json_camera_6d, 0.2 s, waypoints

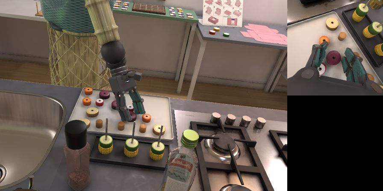R -41 64 889, 29 95 15, -72 32 -61, 54. Base. Camera 592, 11 -82 -56
{"arm": {"position": [-0.041, 0.064, 0.889], "rotation": [0.627, -0.072, -0.776, -0.723, 0.317, -0.614], "gripper": 0.054}, "base": [0.000, 0.000, 0.000]}

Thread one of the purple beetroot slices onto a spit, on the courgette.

{"arm": {"position": [-0.041, 0.064, 0.889], "rotation": [0.633, -0.074, -0.771, -0.717, 0.321, -0.619], "gripper": 0.054}, "base": [0.000, 0.000, 0.000]}
